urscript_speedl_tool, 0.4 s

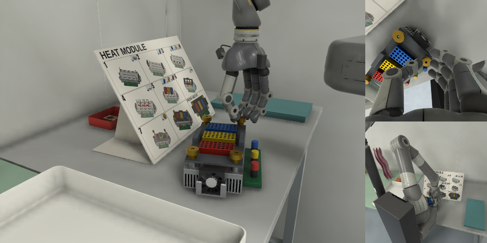R 149 254 743, 0 100 -1, 86 0 50, 17, tips 0 -20 176, 30 18 178, 0 20 179, -30 17 178. Base. Camera 361, 0 35 94, 100 0 0

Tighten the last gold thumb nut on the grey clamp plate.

speedl(in_tool([0.001, 0.000, 0.001, 0.00, 0.01, 2.10]), a=5)
rq_move(251)
set_thumb([0.000, 0.002, -0.001])
set_index([0.000, 0.000, 0.000])
set_middle([0.000, -0.004, -0.001])
set_ring([0.000, 0.000, 0.000])
set_base([0.000, 0.000, 0.000])
